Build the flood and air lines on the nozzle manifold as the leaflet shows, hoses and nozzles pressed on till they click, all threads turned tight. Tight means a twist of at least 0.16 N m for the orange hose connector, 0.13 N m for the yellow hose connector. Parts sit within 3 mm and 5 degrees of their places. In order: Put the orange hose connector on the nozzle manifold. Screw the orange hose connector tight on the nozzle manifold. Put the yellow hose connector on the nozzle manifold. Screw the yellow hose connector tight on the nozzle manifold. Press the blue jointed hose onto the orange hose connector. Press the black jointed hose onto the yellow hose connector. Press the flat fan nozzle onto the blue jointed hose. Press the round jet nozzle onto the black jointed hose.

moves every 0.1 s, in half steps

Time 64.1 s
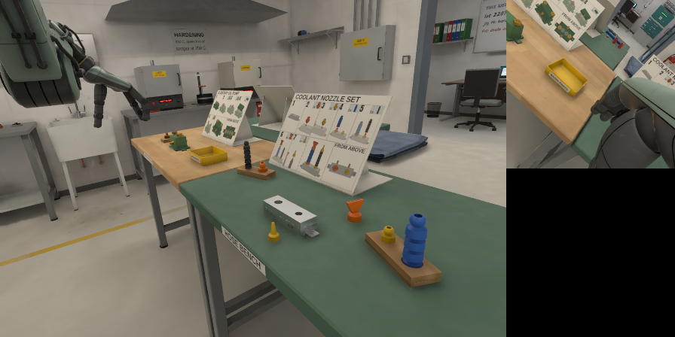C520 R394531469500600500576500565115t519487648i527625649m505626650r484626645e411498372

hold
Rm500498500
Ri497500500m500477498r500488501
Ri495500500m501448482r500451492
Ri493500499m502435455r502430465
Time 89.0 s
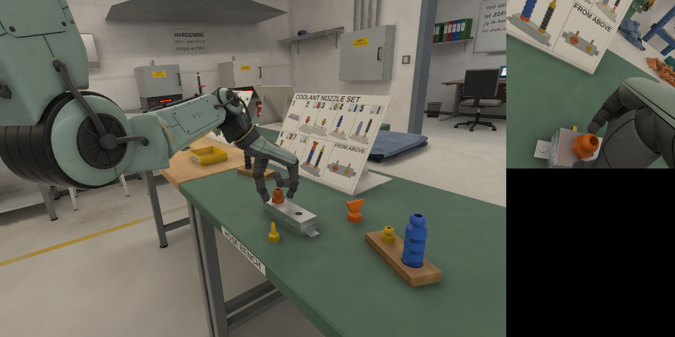C520 R511579409500600498597501524026t519525649i520588650m508552589r487548579e450518320

R500500500503442499500m500500501
R500500500503444499500
R500500500502448501500
R499500502504450502500
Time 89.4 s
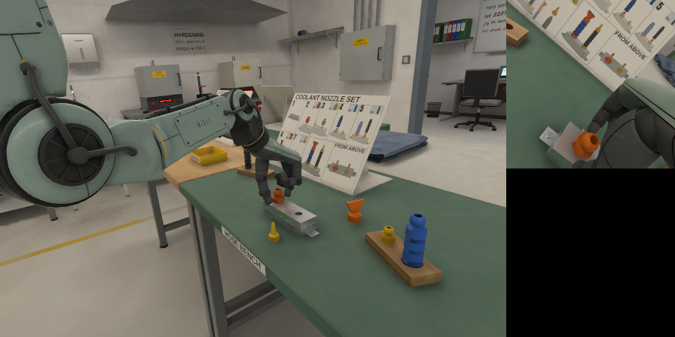C520 R511579409500600498579501562026t519525649i520588650m508552589r487548579e448518313

R502500501504450502500
R503500499502452501500
R500500500500452500500
R500500500500450500500
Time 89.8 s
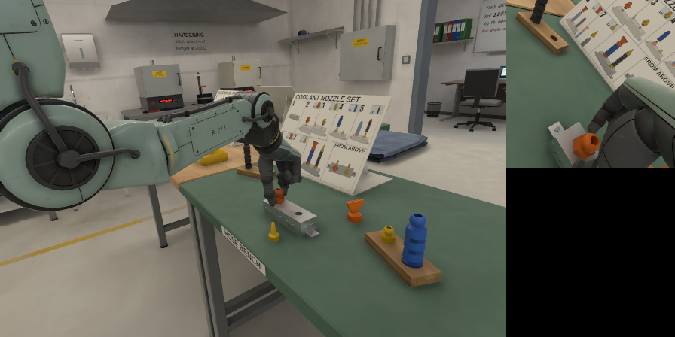C520 R511579409500600499554501584026t519525649i520588650m508552589r487548579e449518313

R500500500502450501500
R500498500502450501500
R502500501499446502500
R502500501499442502500
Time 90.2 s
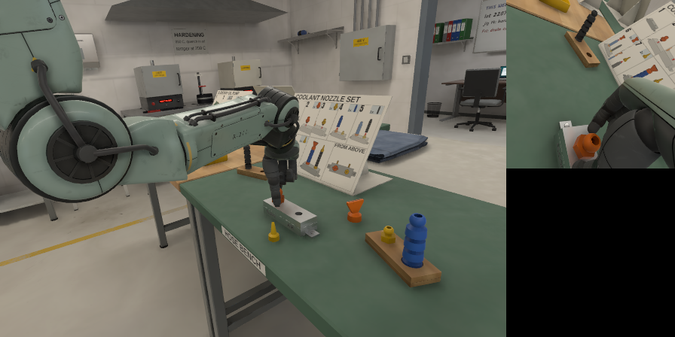C520 R511579409501600500517500598026t519525649i520588650m508552589r487548579e454518317

R502500501499440502500
R500500500499434502500
R500500500499428502500
R500500500499424502500
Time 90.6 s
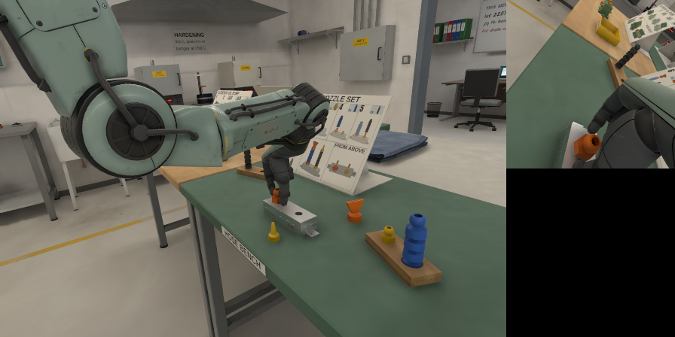C520 R511579410501600500462500592026t519525649i520588650m508552589r487548579e464515325

R503500499499418502500
R502498501499414502500
R500498500497420501500
R500500500497432501500
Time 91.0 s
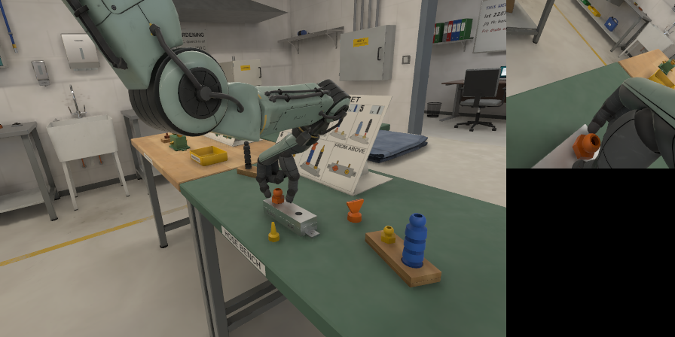C520 R511579410501600501415500552026t519525649i520588650m508552589r487548579e478507339

R500498500497454501500
R498498499497480501500
hold
hold
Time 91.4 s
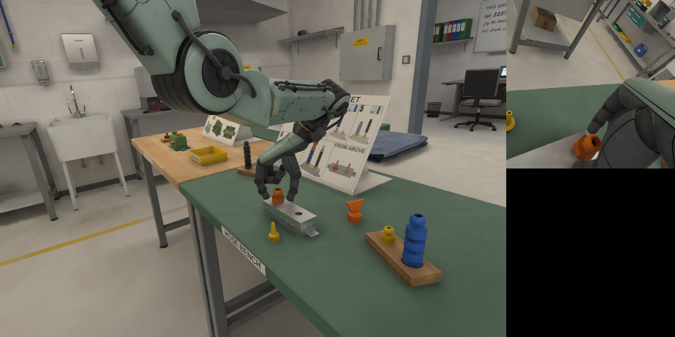C520 R511579410500600500406500533026t519525649i520588650m508552589r487548579e482503345

R502498501500498500500
R502500501500492500500t500503500i500497500
R502502501500486500500t500505500i500495500
R500502500500486500500
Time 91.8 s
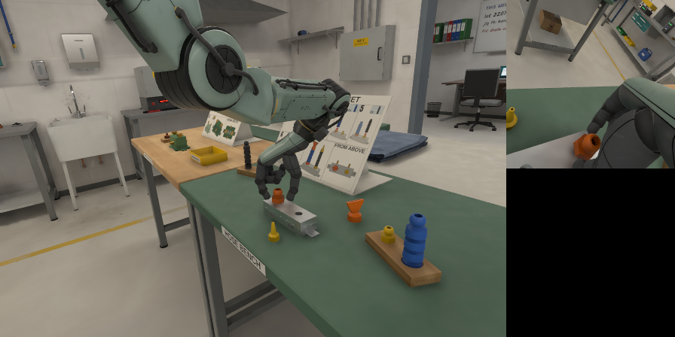C520 R511579410500600500404500528022t519527649i520586650m508552589r487548579e484502347

R500500500500488500500t500504500i500495500
R500498500500490500500t500504500i500495500
Ri500495500
Rt500504500i500495500
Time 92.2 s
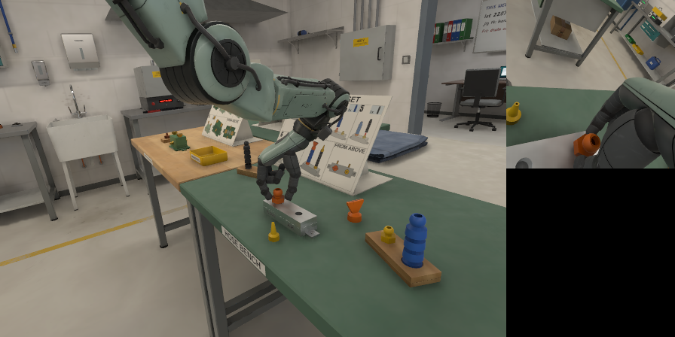C520 R511579410500600500402500521015t519532649i520581650m508552589r487548579e485501348

R500502500498504499500t500504500i500500499
R500502500498526499500t500504500
R500500500500550500500t500503499i501494499
R499500497502570501500t501510497i502486497m500500497r500500497
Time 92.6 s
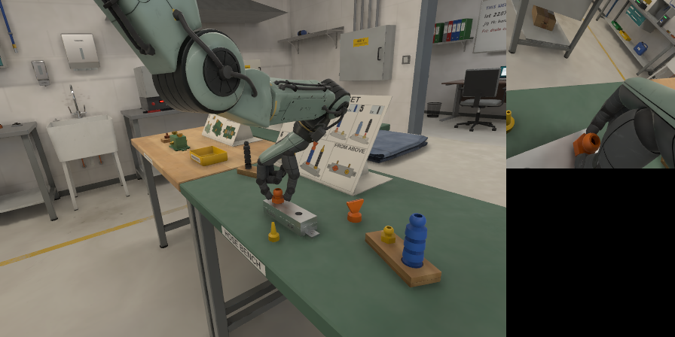C520 R511579410500600499406501534013t519534649i520581650m508553590r487548579e482504344

R499500497501584498500t503517495i503479495m500500496r500500496
R499500497501588498500t503518495i503479494
R501500498503588499500m500500496r500500497
R501500498503582499500i503481494m500500496r500500497
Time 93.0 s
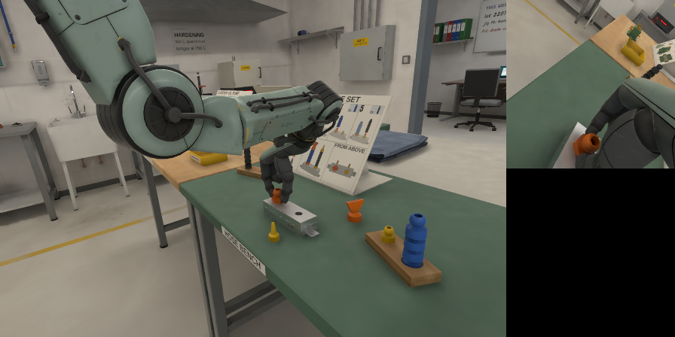C520 R511579410500600499444501583011t518535648i521579650m508553586r487548576e468514328

R501500498501576498500t504518495m500500496r500500497
R501500498501570498500m500500496r500501497
R498500499501566498500m500500496r500501497
R498500499501560498500
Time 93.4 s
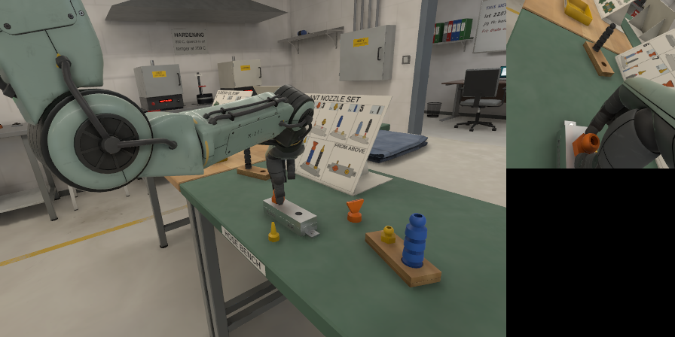C520 R511579410500600499503501600012t519535648i521578650m508553580r487549571e456517318

R498500499501554498500i502481495m500500497r500501497
R500500500501552498500
R500500500501552498500m500501498r500501498
R498500499501550498500
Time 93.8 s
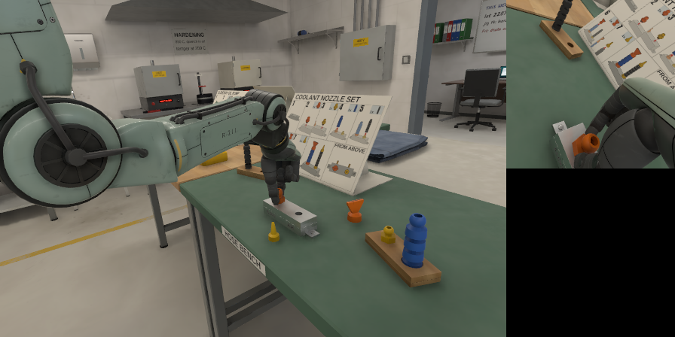C520 R511579410500600499543501590012t520534648i520578650m508553577r487550568e450518313

R500500500501550498500m500501499r500501499
R500500500500550500500
R500500500500548500500
R500502500500550500500
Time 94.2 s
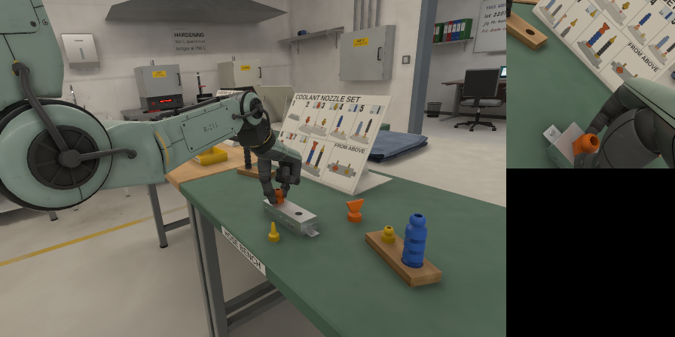C520 R511579410500600500574500568012t520534649i520578650m508554576r487551567e448518312

R500500500498552499500
R500500500498550499500
R499502502500554500500
R499502502500560500500
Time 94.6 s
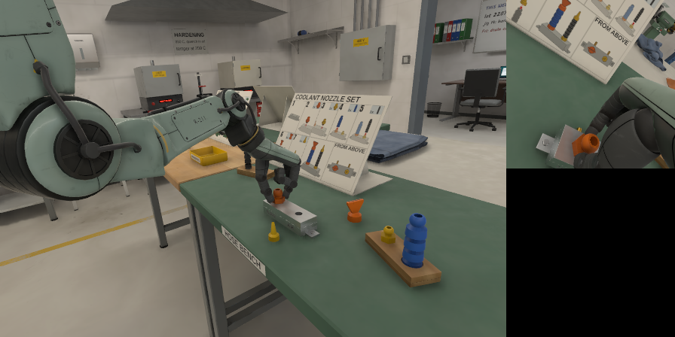C520 R511579410500600500594500533012t520534649i520578650m508554576r487551567e449518317

R499500502498564499500
R501502503498570499500
R502502501499576502500
R502502501499578502500
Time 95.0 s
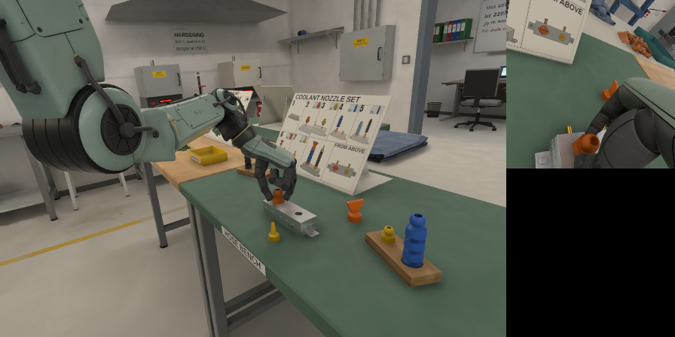C520 R511579409500600501598500480012t520534649i520578650m508554576r487551567e452516330

R501502503497582501500
R502502501497586501500
R502502501499586502500
R502500501499586502500
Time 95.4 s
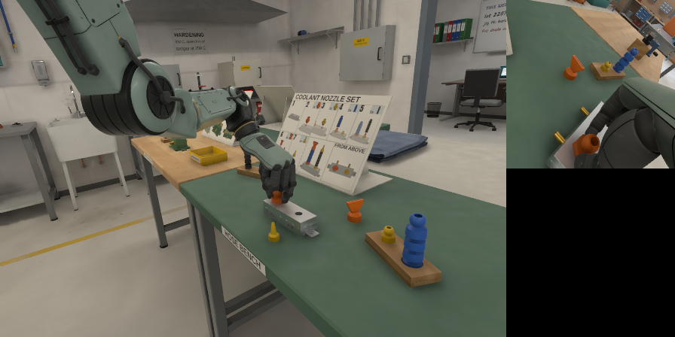C520 R511579410501600501567500425012t519534648i520578650m508554576r487551567e459508349

R502500501499580502500
R504502502498568504500
R503500499498550504500
R503500499499526502500
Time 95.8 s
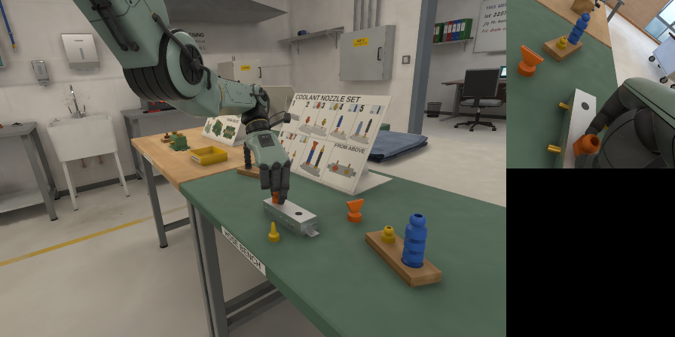C520 R511579410501600500521499402012t519534648i520577650m508554576r487551567e468499363

hold
R503500499501500503500
hold
hold
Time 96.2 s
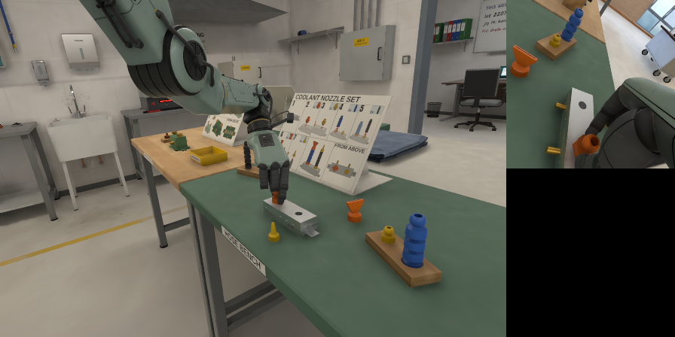C520 R511579410501600499518499402012t519534648i520577650m508554576r487551567e468498363

Rt502510497i501490497
R503500499501498503500t500501500i500499500
R503500499501494503500t500499500i500501500
R502498501500488500500
R500500500500466500500t501500500i500501500
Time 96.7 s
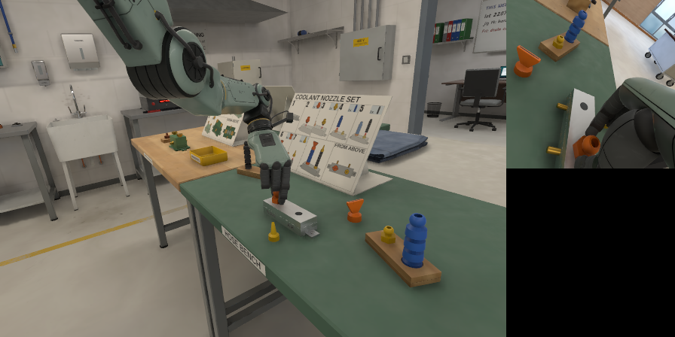C520 R511579410500600500521500402015t518532649i520579650m508554576r487551567e468499362

R500500500500442500500t501500500i500501500
R498500499500426500500t500496500i499505500
R498502499500418500500t500492500i499508500m500499506r500498505
R498502499500414500500t500491499m500499507r500497508
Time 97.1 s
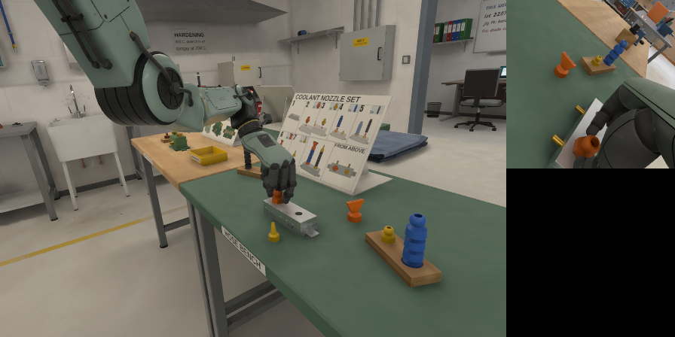C520 R511579410500600499569500427021t519528649i520584650m508554577r487551568e459508349

R500502500502412501500t501496500m500500507r500497508
R500502500502412501500t501500500m500500507r500499507
R501500498501418498500m500500506
R499500497503422499500m500499504r500501503
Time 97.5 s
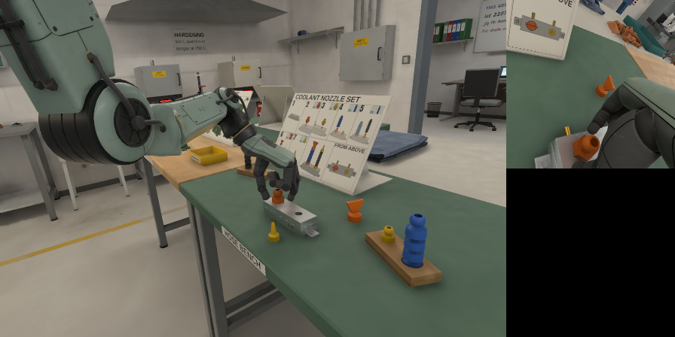C520 R512579410500600499599500484027t520524649i519588650m508553587r487548578e453516330

R498500499503426499500t500501500m500500502
R500500500503434499500m500500502r500500501
R500500500502440501500
R500500500502442501500
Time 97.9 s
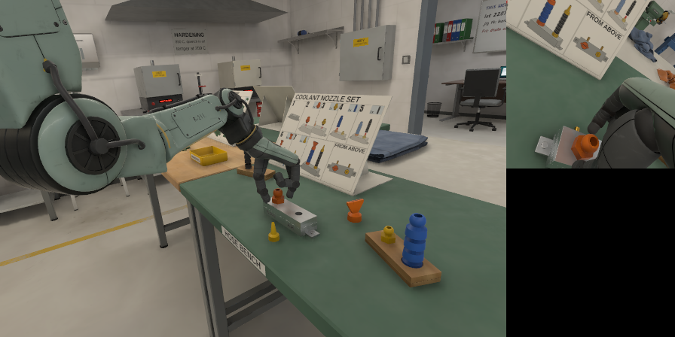C520 R511579410500600499595500530026t520525649i519588650m508552589r487549579e449518317

R500500500503444499500
R500500500503448499500
R502500501502450501500
R502500501502452501500
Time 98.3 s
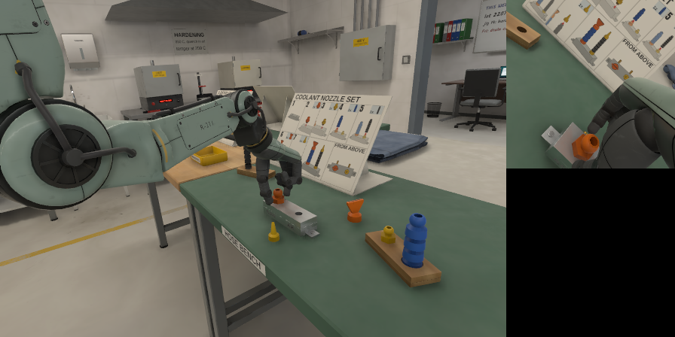C520 R511579410501600499572500570026t520525649i519588650m508552589r487548580e448518312

R500500500502452501500
R500502500502452501500
R500500500502452501500
R501500498499452502500
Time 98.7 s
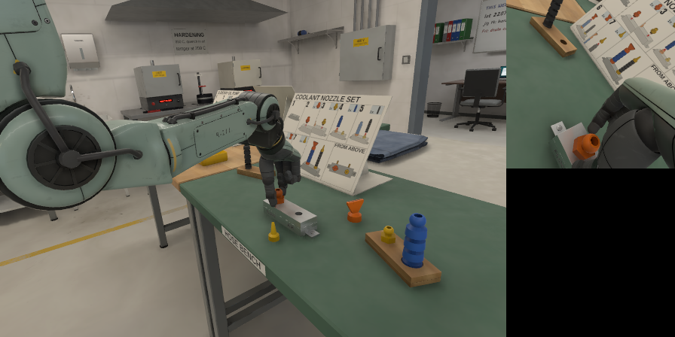C520 R511579410501600500541500591026t520525649i519588650m508552589r487548580e449518313

R503500499499450502500
R502500501500446500500
R502500501500444500500
R500500500499442502500
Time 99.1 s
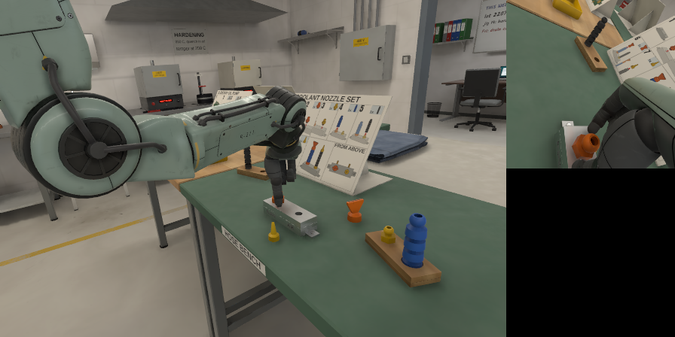C520 R511579410501600500507500600026t520525649i519588650m508552589r487548580e455517318

R500500500499436502500
R500500500499428502500
R502498501499424502500
R502498501499418502500
